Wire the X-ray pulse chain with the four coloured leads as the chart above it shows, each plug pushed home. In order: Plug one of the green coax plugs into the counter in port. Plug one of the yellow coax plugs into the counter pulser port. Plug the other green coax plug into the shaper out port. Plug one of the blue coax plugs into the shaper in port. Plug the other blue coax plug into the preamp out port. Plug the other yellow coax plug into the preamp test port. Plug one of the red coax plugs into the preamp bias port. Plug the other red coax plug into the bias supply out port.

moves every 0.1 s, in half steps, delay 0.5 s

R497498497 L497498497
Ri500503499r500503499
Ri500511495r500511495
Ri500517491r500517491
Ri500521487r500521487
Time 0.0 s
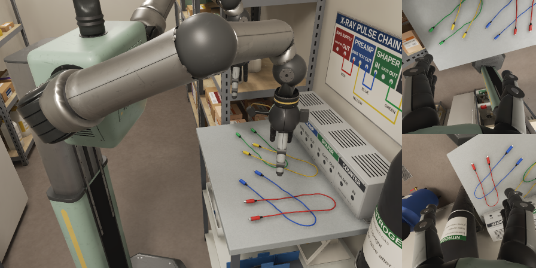C533 R550631425500600500520500598126t500425645i523574647m500574647r477574647e501541372 L527625521499600500480500402126t500576645i523426647m500426647r477426647e479530573

Ri500517489r500517489
Ri500512492r500512492
Ri500507494r500507494
Ri500504496r500504496
hold
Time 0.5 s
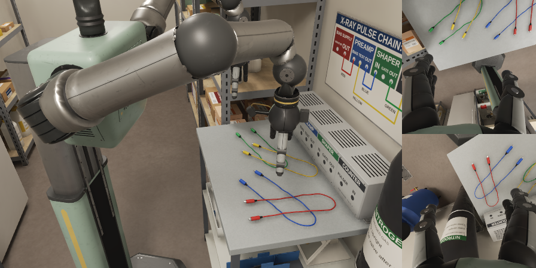C533 R550631425500600500520500598126t500425645i523589639m500574647r477589639e501541372 L527625521499600500480500402126t500576645i523426647m500426647r477426647e479530573

B500500502
B500500508
B500500516
B501501524
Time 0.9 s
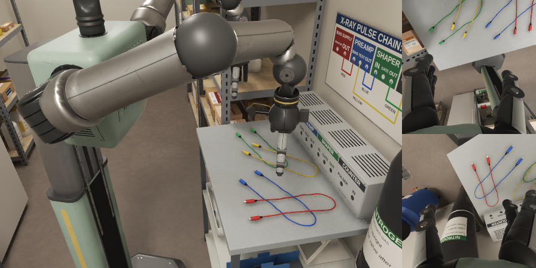C533 R550631425500600500520500598126t500424645i523601631m500574647r477601631e501541372 L527625521499600500480500402126t500576645i523426647m500426647r477426647e479530573

B501501532
B501501539
B500501545
B501502553
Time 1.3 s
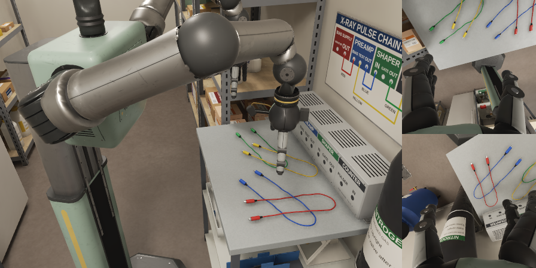C533 R550631427500600500519500598126t500424645i523602629m500574647r477602629e502541373 L526625522499600500481500402126t500576645i523426647m500426647r477426647e477530573

B501502559
B501502564
B501502568
B501502573
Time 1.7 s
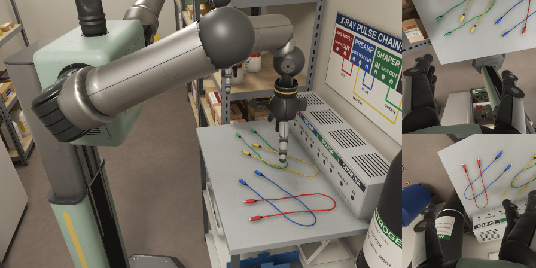C533 R553631444500600500507500600126t500424645i523602629m500574647r477602629e511541384 L517625535499600500493500400126t500576645i523426647m500426647r477426647e462530580

B501502577
B501503580
B502503580
B502502581
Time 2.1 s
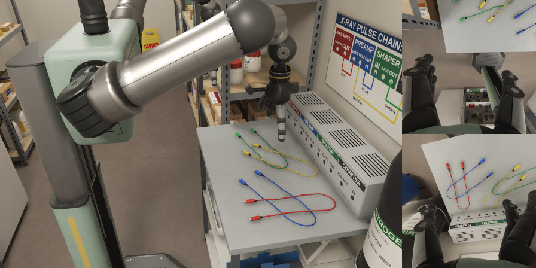C533 R552631467500600500490500600126t500424645i523602629m500574647r477602629e520541398 L503625551499600499510500400126t500576645i523426647m500426647r477426647e444530586

B501502584
B501503582
B501503580
B501502580
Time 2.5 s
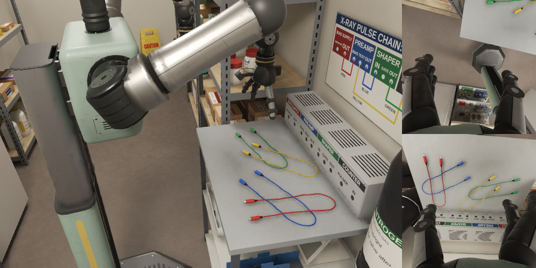C533 R546631499500600500467500595126t500424645i523603629m500574647r477603629e531541424 L478625569499600499533500406126t500576645i523426647m500426647r477426647e413530589

B501502579
B501502573
B501502568
B501502565
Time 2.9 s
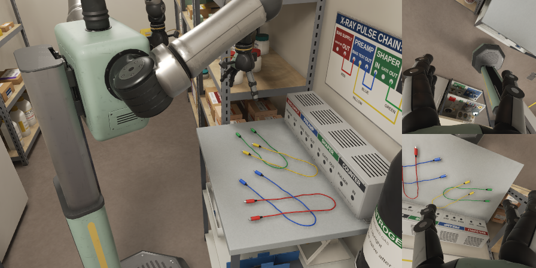C533 R531631530500600500445500584126t500424645i523603629m500574647r477603629e535541454 L448625581499600499555500417126t500576645i523426647m500426647r477426647e380530584

B501502558
L500498497 B501501553
B501501548
B501501540
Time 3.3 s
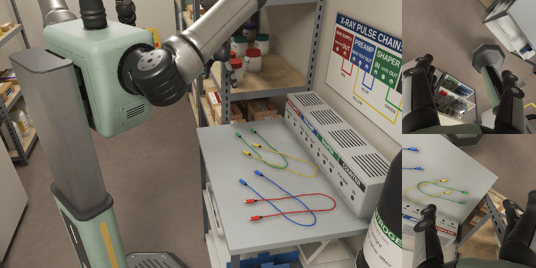C533 R511631555500600500427500569126t500424645i523603629m500574647r477603629e532541482 L418625585500600499573499432126t500576645i523426647m500426647r477426647e351530573

B501501531
B500501525
B500501517
B500500509
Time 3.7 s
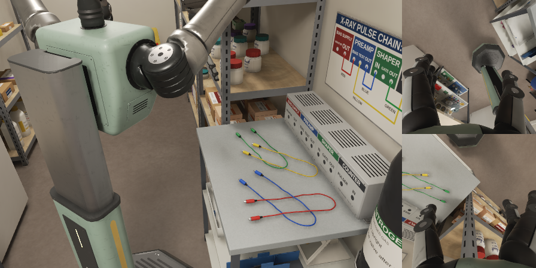C533 R490631571500600500415500553126t500424645i523603629m500574647r477603629e523541506 L393625583500600499585499447126t500576645i523426647m500426647r477426647e327530556

hold
hold
hold
hold
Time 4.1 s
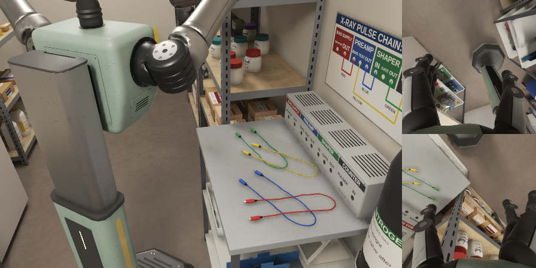C533 R481631576500600500412500547126t500424645i523603629m500574647r477603629e520541514 L384625581500600499588500453126t500576645i523426647m500426647r477426647e321530550

hold
R515514491500492500500t500502500m500499500e508502496
R534534484502484501500t500505500m500495500e524506489
R556554476503476503500t500508500m500492500e544518481
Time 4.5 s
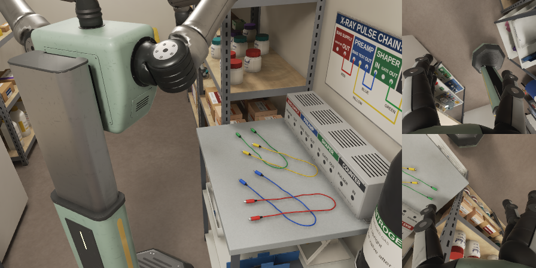C533 R481631577500600500411500546126t500424645i523603629m500574647r477603629e519541515 L383625581500600499589500454126t500576645i523426647m500426647r477426647e319530548

R571570470504470501500t500510500m500490500e554528477
R575578468503466503500t500510500m500490500
R574578469503464503500t500509500m500489500
R572578468503466503500t500507499m500489499
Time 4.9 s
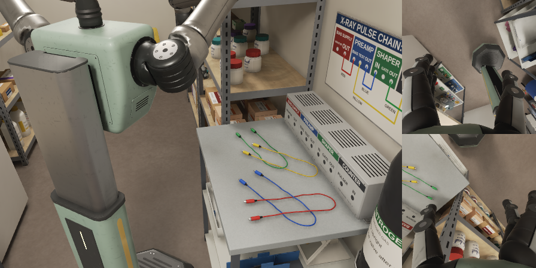C533 R482633576500600500410500543126t500426645i523603629m500573647r477603629e519541515 L382625581500600499589499454126t500576645i523426647m500426647r477426647e319530548

R573578467505466504500t500506499m500489499
R575578468505464504500t500506500m500489500
R576580469503464503500t500507500m500489497e548560469
R576580469503466503500t500508500m500489493e545566470
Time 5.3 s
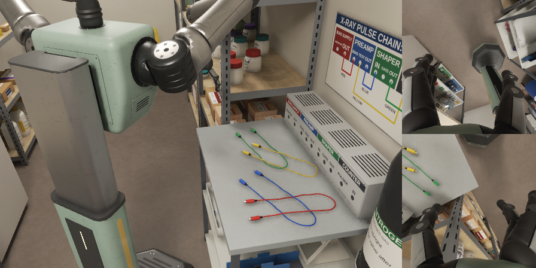C533 R497649570498600502402498521107t500437646i523603629m500561647r477603629e531546510 L383625581500600499589500454126t500576645i523426647m500426647r477426647e319530548

R575578468503466503500t500509500m500489488e539560467
R574578469503464503500t500509498m500490487e532562470
R571576470502466504500t500509495m500490491e530566470
R556556476503474503500t500509492m500490495e519550477
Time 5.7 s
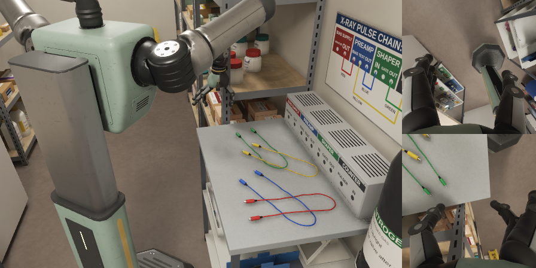C533 R515669563495600504401495491084t500444645i523603629m500546646r477603629e544558501 L382625581500600499589500454126t500576645i523426647m500426647r477426647e319530548

R538540482502482501500t500509489m500490498
R520520491500490500500t500509487m500494499
Rt500510491m500495500
R498498499t500509495m500495500
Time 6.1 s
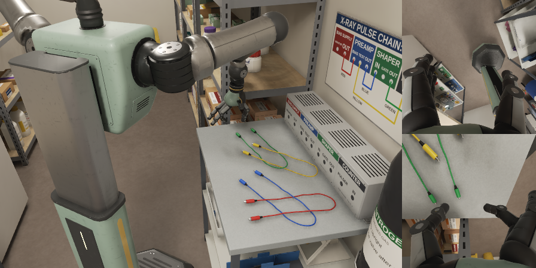C533 R529684558492600503405494468063t500453645i523603629m500533633r477603629e550568496 L383625581500600499589500454126t500576645i523426647m500426647r477426647e319530548

Rt500507498m500496500
Rt500506500
Rt500506500
R500496497t500505500
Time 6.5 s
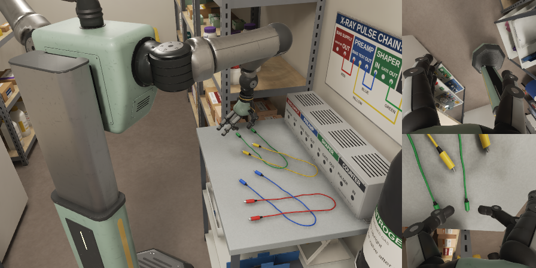C533 R537692555490600503410493457040t500465632i523603629m500523630r477603629e553576493 L383625581500600499589500454126t500576645i523426647m500426647r477426647e319530548

R500496497t500504500
Rt500499500m500499500
Rt500502499i500499501m500495498r500499501
Rt500501500i500500501m500500501r500500501
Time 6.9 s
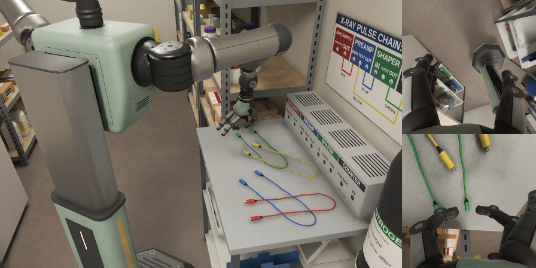C533 R536692555491600503410493457028t500473628i523603629m500519630r477603629e553576493 L383625581500600499589500454126t500576645i523426647m500426647r477426647e319530548

Rm500499500
R500510500t500502501m500503501
R498528506m500502500
R495546509
R495556509503500500500t500501500e487550516
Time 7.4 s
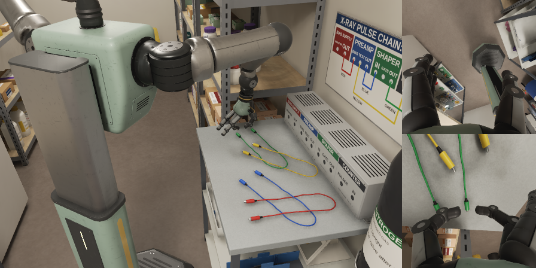C533 R536691555491600503410493457024t500476629i523602629m500518630r477602629e553575492 L383625581500600499589500454126t500576645i523426647m500426647r477426647e319530548

R498554506e490552510
R500540500e491538508
R500520497
R500506497
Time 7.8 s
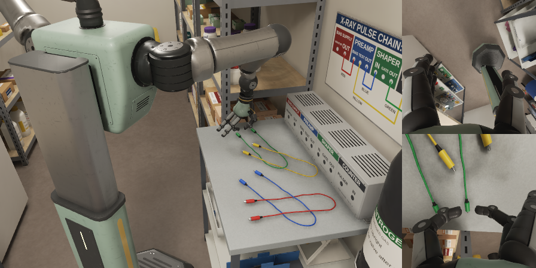C533 R536696556491600503410493457023t500479629i523603629m500519630r477603629e552579495 L383625581500600499589500454126t500576645i523426647m500426647r477426647e319530548

hold
hold
hold
R500500497t500502501m500497500
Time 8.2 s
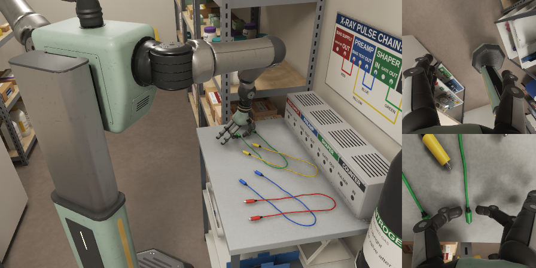C533 R536705557491599504410493457022t500479629i523602629m500519630r477602629e550586496 L383625581500600499589500454126t500576645i523426647m500426647r477426647e319530548

R500496497t500504501m500495500
hold
Rt500504500m500495500
R500498497t500503500m500495500
Rt500503500m500495500
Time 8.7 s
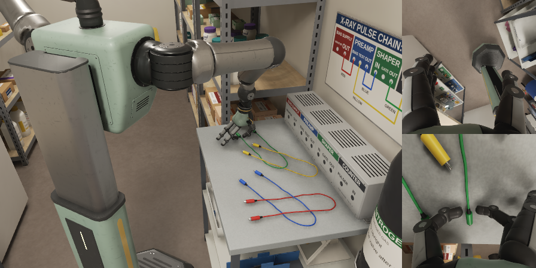C533 R536706557491600504410494457022t500480628i523602629m500519630r477602629e550587496 L383625581500600499589500454126t500576645i523426647m500426647r477426647e319530549

Rt500503500m500495500
Rt500504500m500495500
Rt500504500m500495500
Rt500502500m500498500
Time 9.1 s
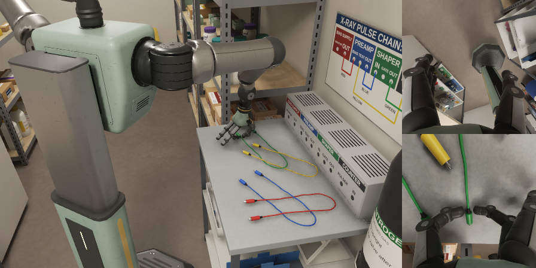C533 R536706557491600504410494457013t500483629i523602629m500514630r477602629e550587496 L383625581500600499589500454126t500576645i523426647m500426647r477426647e319530548

Rt500501499m500497498
R500496497t500502498i500497503m500494496r500497503
R500486497t500504497i500494505m500492495r500494505
R500470497500502500500t500505497i500494505m500491495r500494505
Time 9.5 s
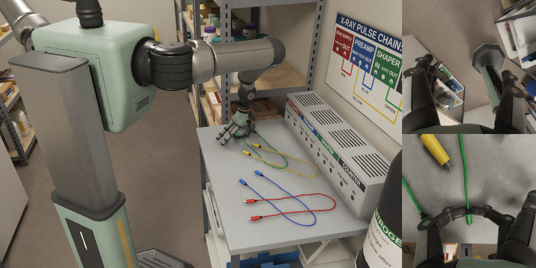C533 R536706557491600504410493457005t500486629i523602629m500509631r477602629e550587496 L383625581500600499589500454126t500576645i523426647m500426647r477426647e319530548

R503450493500504500500i500494505r500494505
R509438479500508500500i500494505r500494505
R523450446500524500500t500503498i500494505m500495497r500494505
R536472414500538500500i500497502m500495498r500497502
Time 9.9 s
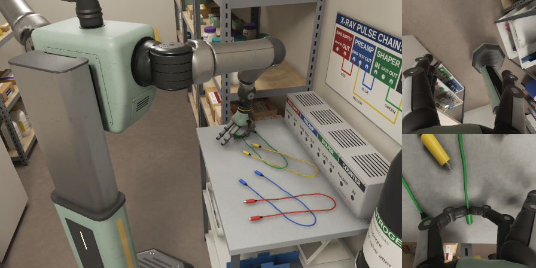C533 R536705557491600504410493457002t500487629i523601630m500507630r477601630e551586496 L383625581500600499589500454126t500576645i523426647m500426647r477426647e319530548

R546484398500544500500
R549486398502546501500i500503498r500503498e540492393
R546488398500546500500e529490395
R545488397500546500500e523492392
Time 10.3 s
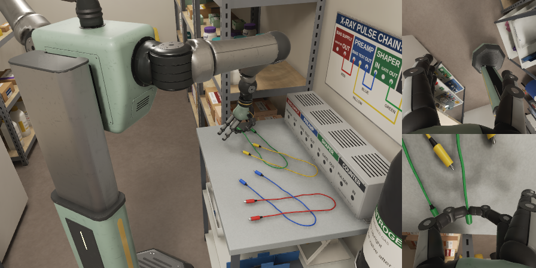C533 R537696556491600504408494460001t500488629i523595636m500506630r477595636e554581492 L382625581500600499589500454126t500576645i523426647m500426647r477426647e319530548

R546488398501546498500e515498389
R545492397501546498500
R543496399500544500500
R545498400498544499500
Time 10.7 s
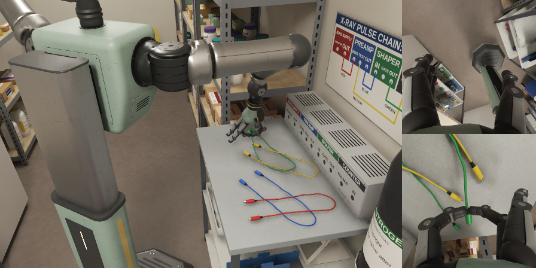C533 R547691533493599508400494495001t500488629i523590639m500506631r477590639e565578464 L383625581500600499589500454126t500576645i523426647m500426647r477426647e319530548

R546500398498546499500
R544498402500544500500
R546500398500546497500
R545500400500546497500
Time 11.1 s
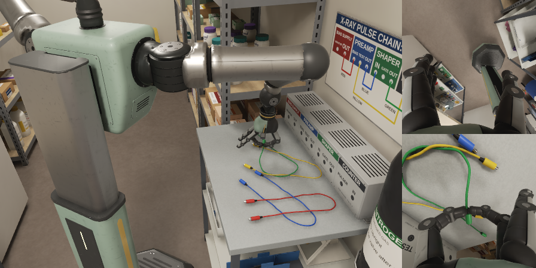C533 R557689511497599511404494529001t500488629i523594637m500506631r477594637e566578438 L383625581500600499589500454126t500576645i523426647m500426647r477426647e319530548

R546500398498546499500
R545500400498544499500
R545500400498544499500t500504498m500494496
R546500398500546497500t500505498i500499501m500493496r500499501
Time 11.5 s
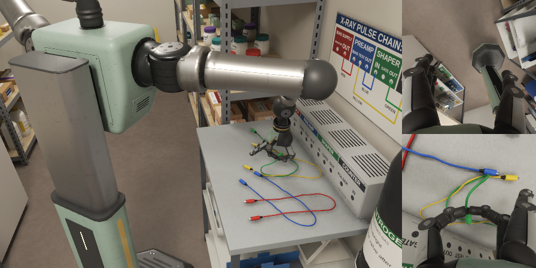C533 R567689489501599511420494560001t500488629i523594637m500506631r477594637e561580415 L383625581500600499589500454126t500576645i523426647m500426647r477426647e319530548

R546500398500546497500i500498502r500498502
R545504403498544499500t500506497i500497502m500492495r500497502
R549514427498534499500
R552526452498524499500t500505497i500498501r500498501
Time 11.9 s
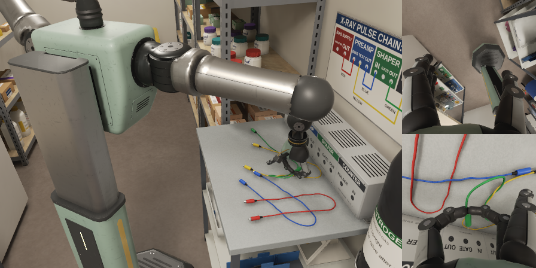C533 R577690467505599509445495583001t500488629i523594637m500506630r477594637e552581398 L383625581500600499589500454126t500576645i523426647m500426647r477426647e320530549

R543532478498514499500
R532530495
R517516501
R504504501
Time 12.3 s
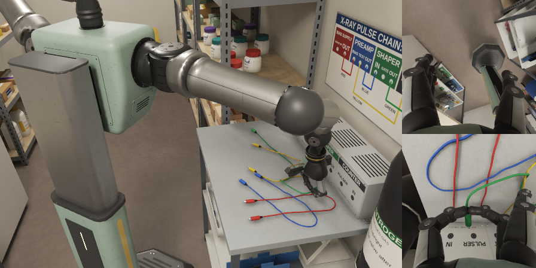C533 R588691446509599506475496597000t500488629i523590639m500506631r477590639e546581390 L383625581500600499589500454126t500576645i523426647m500426647r477426647e320530549

R498500499
hold
hold
hold
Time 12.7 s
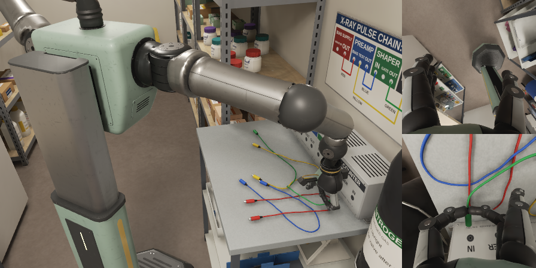C533 R596697442509599505484497599000t500488629i523585642m500506631r477585642e549581394 L383625581500600499589500454126t500576645i523426647m500426647r477426647e320530549

hold
hold
R497496500
R496496502
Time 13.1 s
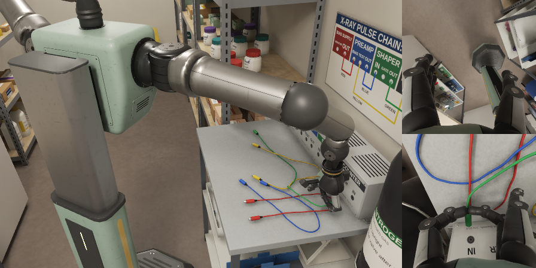C533 R597698442510599505484497599000t500488629i523585643m500506631r477585643e550581395 L383625581500600499589500454126t500576645i523426647m500426647r477426647e320530549

hold
hold
hold
R513492500500500503500
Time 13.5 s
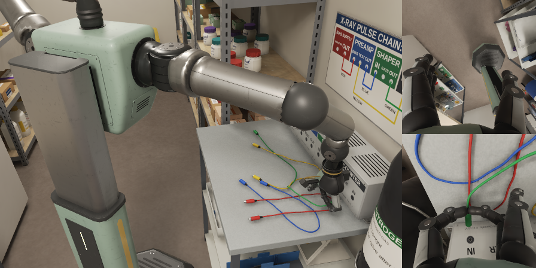C533 R597698442510599505484497599000t500488629i523585643m500506631r477585643e550581395 L383625581500600499589500454126t500576645i523426647m500426647r477426647e320530549

R527488504501498506500
R533486506501498506500
R532488505499500504500
R523494503
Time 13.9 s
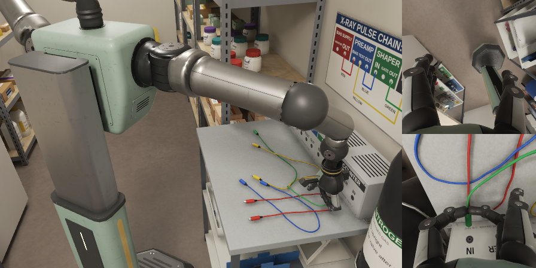C533 R597698443510599505484497599000t500488629i523585643m500506631r477585643e550581395 L383625581500600499589500454126t500576645i523426647m500426647r477426647e320530549

R516502500
R510504498
R506502499
R506500502
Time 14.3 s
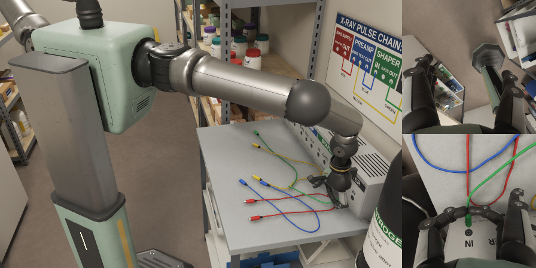C533 R603696444506600505483496598000t500488629i523585643m500506631r477585643e552581399 L383625581500600499589500454126t500576645i523426647m500426647r477426647e320530549

R506498502
R506494499501500496500
R504488498502500491500
R506482499502500488500
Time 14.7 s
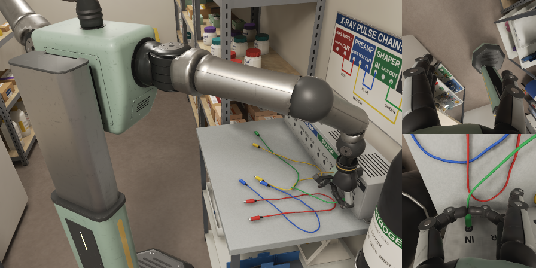C533 R606696444505600505483496598000t500488629i523585643m500506631r477585643e555581402 L383625581500600499589500454126t500576645i523426647m500426647r477426647e320530549

R506482499502500488500
R507486501
hold
hold
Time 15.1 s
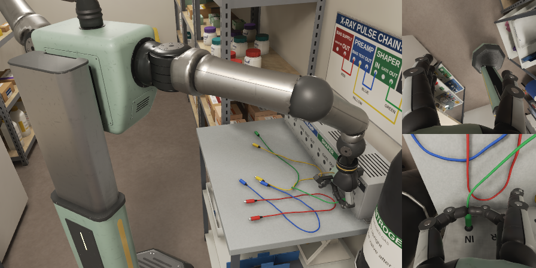C533 R607696444508600505483496598000t500488629i523585643m500506631r477585643e554581401 L383625581500600499589500454126t500576645i523426647m500426647r477426647e320530549

hold
hold
R509496502
R513496503
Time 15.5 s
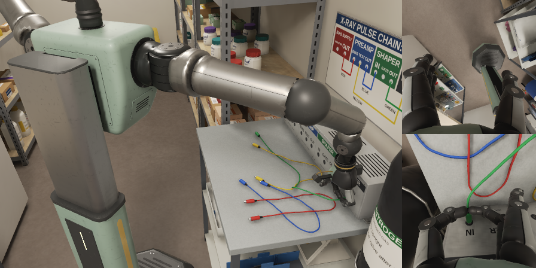C533 R607694444512599505483497598001t500488629i523585643m500507631r477585643e552581399 L383625581500600499589500454126t500576645i523426647m500426647r477426647e320530549

R516496505
R518494507503500497500
R517492504
R516494500
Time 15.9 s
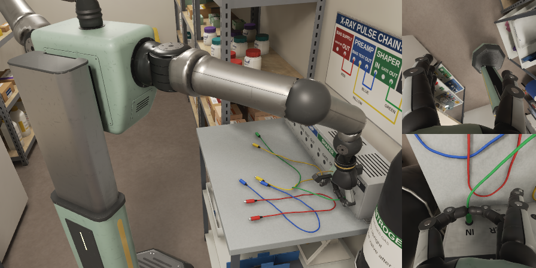C533 R607694444512599505483497598001t500488629i523585643m500507631r477585643e552581399 L383625581500600499589500454126t500576645i523426647m500426647r477426647e320530549

R512496502
R510498503
R505498504
R499498502
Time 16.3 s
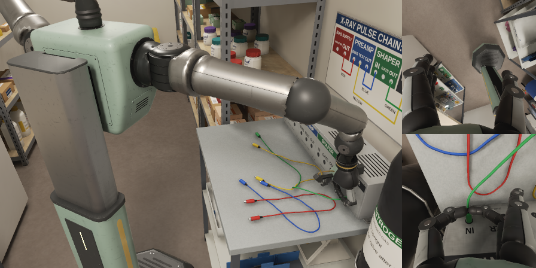C533 R609693444513599506483497598001t500488629i523585643m500507631r477585643e553581400 L382625581500600499589500454126t500576645i523426647m500426647r477426647e320530549

R494498501
R493498499
hold
hold
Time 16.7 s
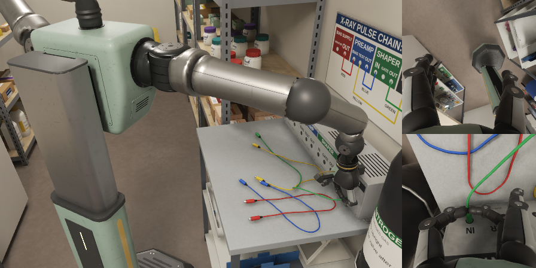C533 R609694444513599506483496598001t500488629i523585643m500507631r477585643e553581399 L382625581500600499589500454126t500576645i523426647m500426647r477426647e320530549

hold
R494498498
hold
Rt500502498m500496497
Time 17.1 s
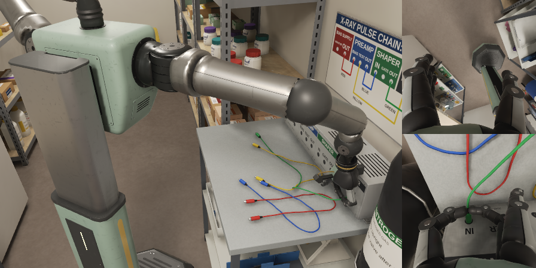C533 R609694444513599506483496598001t500488629i523585643m500507631r477585643e553580399 L383625581500600499589500454126t500576645i523426647m500426647r477426647e320530549

Rt500496500i500511493m500505499r500511493
Rt500491501i500517487m500512499r500517487
Rt500491501i500516488m500513500r500516488
Rt500494500m500509501
Ri500507494r500507494
hold
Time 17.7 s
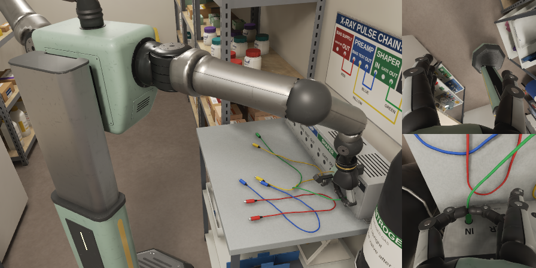C533 R608694444513599506483496598001t500488629i523585643m500507631r477585643e552580398 L383625581500600499589500454126t500576645i523426647m500426647r477426647e320530549

Ri500502498r500502498
Ri500502498r500502498
hold
Ri500503497r500503497
